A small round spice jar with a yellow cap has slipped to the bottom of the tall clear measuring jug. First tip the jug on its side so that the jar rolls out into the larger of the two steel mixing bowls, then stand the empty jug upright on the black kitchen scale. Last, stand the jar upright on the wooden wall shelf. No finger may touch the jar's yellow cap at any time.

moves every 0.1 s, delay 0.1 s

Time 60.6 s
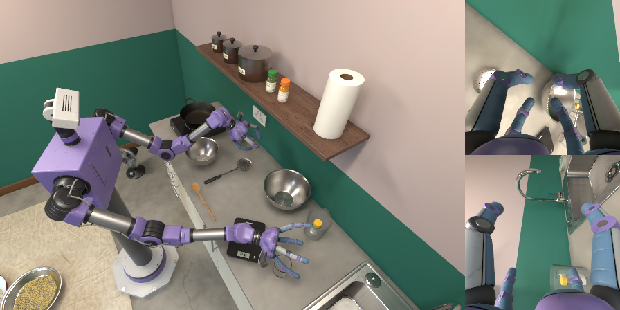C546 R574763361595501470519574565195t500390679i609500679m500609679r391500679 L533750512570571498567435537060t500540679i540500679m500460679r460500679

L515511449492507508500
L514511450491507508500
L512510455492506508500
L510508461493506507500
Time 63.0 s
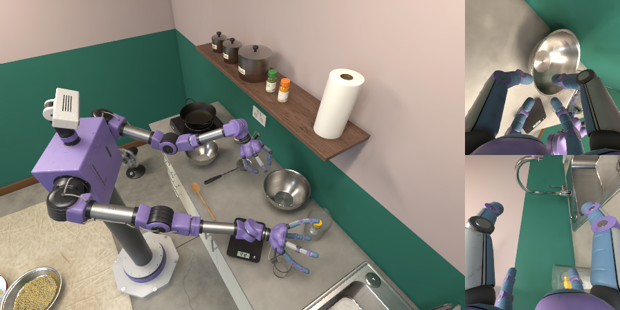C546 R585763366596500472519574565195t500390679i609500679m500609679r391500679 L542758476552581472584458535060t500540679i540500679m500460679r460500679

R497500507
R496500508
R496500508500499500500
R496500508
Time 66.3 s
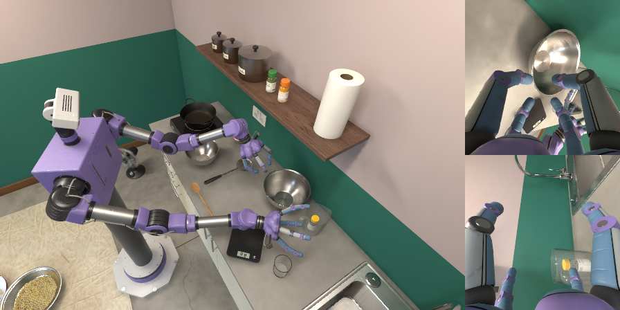C546 R580763386598501480513574566195t500390679i609500679m500610679r391500679 L542758476552581472584458535060t500540679i540500679m500460679r460500679

R494500509500499500500
R494500509500499500500
R496500506
R498500503501499500500
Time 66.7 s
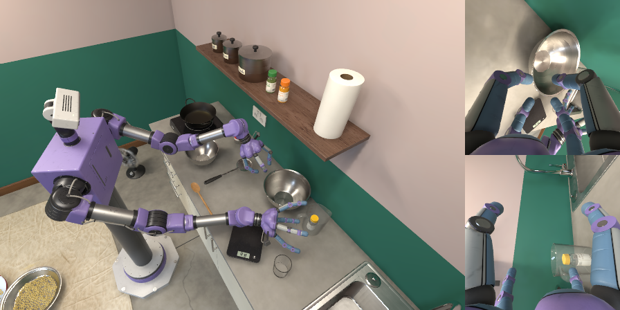C546 R577763389598501481512574566195t500390679i609500679m500610679r391500679 L542758476552581472584458535060t500540679i540500679m500460679r460500679

hold
hold
Rt500503500i498500499m500498499r502500499
Rt500507502i490500503m500491503r510500503
Rt500526507i483500505m500483505r517500505
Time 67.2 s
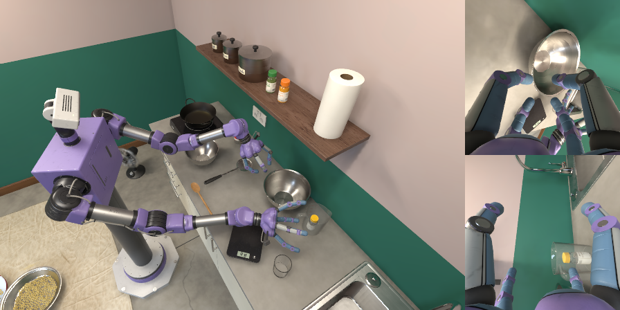C546 R577763389598501482511573567195t500392679i608500679m500608679r392500679 L542758476552581472584458535060t500540679i540500679m500460679r460500679

Rt500526506i483500504m500483504r517500504
Rt500526506i483500504m500483504r517500504
Rt500526503i483500503m500483503r517500503
Rt500522501i483500502m500483502r517500502
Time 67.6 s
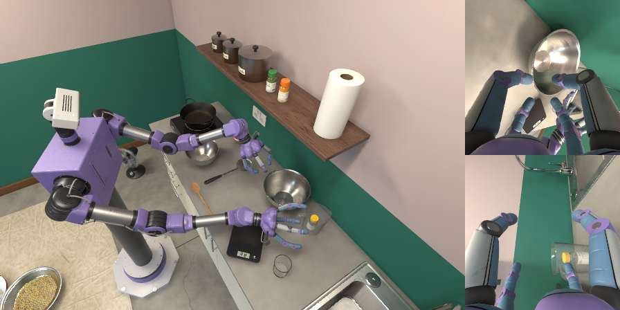C546 R577763389598501482511573567142t500425687i586500685m500587684r414500685 L542758476552581472584458535060t500540679i540500679m500460679r460500679

Ri483500501m500483501r517500501
Rt500508498i483500500m500483500r517500500
Rt500508498i483500500m500483500r517500500
Rt500509497i483500499m500483499r517500499
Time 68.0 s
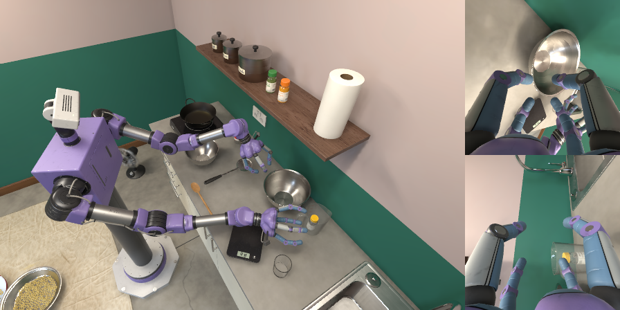C546 R577763389598501482511573567104t500443686i566500685m500566685r434500685 L542758476552581472584458535060t500540679i540500679m500460679r460500679

Rt500510496i485500498m500484498r515500498
R500501501t500509495i489500498m500488498r511500498
R498505506500498503500t500508495i492500497m500492497r508500497
R496510512501496505500t500505497i494500498m500494498r506500498
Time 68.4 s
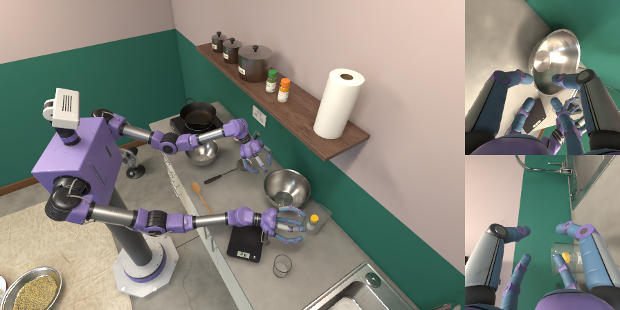C546 R577764390598502482511573567078t500454681i551500684m500551684r449500684 L542758476552581472584458535060t500540679i540500679m500460679r460500679

R494514515501495507500i495500497m500495497r505500497
R494515517501494508500i495500497m500495497r505500497
R494515518501493508500i495500497m500495497r505500497
R495518521502493509500
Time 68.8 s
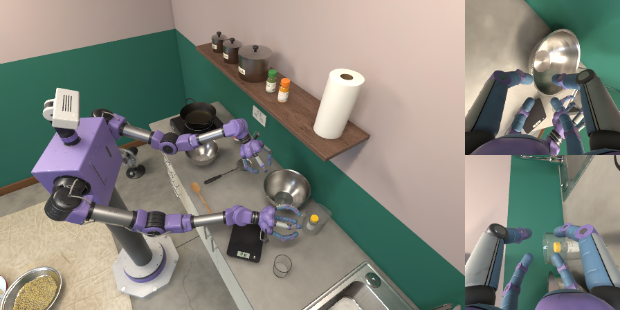C546 R575769396599512490498573569067t500457679i544500680m500544680r456500680 L542758476552581472584458535060t500540679i540500679m500460679r460500679

R497519522502492510500
R499518521502492510500
R502517519501493509500
R505516518501494508500
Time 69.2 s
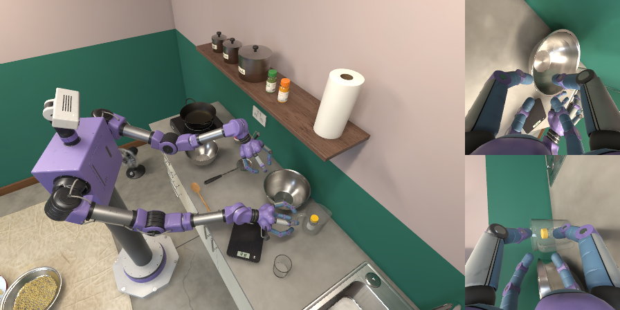C546 R574778406597525501481570569066t500457679i542500679m500542679r458500679 L542758476552581472584458535060t500540679i540500679m500460679r460500679

R507515515501495507500
R509512509501496504500
R511509505501498502500
R512507502
